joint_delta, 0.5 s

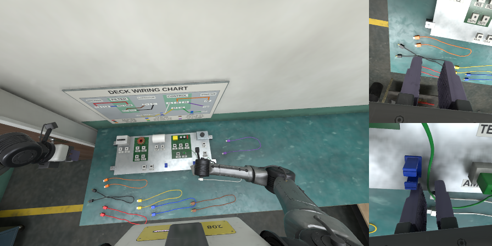R joints 19 32 -81 114 23 -86 65, 224 -90 44, 0 0 -100, 24 -97 0, 15. L joints 57 97 -75 132 81 -74 36, 300 450 337, 0 0 -100, 0 -100 0, 24. Torso joints 609. Base. Head -4 69. Camera 216 -4 852, 36 -2 -93, -6 -100 0

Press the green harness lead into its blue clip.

R495496499478495518495485 L500500500500500500500500 B500500500
